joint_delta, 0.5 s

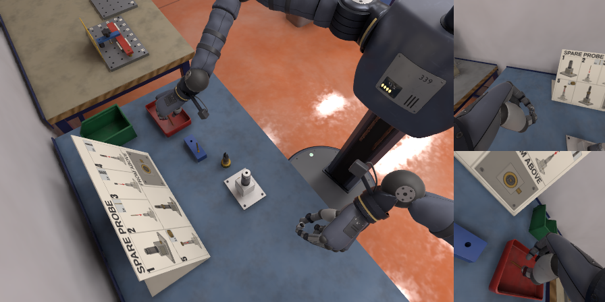R joints 91 71 -119 95 39 -51 61, 541 -517 875, -8 -31 -95, 96 -27 1, 5, tips 15 32 124, 15 61 125, 6 44 74, -10 40 66, -21 39 59. L joints 80 45 -82 126 -142 73 -59, 535 67 1054, 24 -56 -79, -92 -40 0, 2, tips 15 -35 124, 16 -58 126, 7 -45 63, -10 -43 56, -22 -42 51. Torso joints 717. Base. Camera 768 80 1723, -30 -37 -88, -76 65 -1

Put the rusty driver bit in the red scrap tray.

R545593573587610515538501t500500500i500500500m500500500l499500499 L500500500500500500500498t501488496i502510496m500500500r500500500l501501500 B500500500
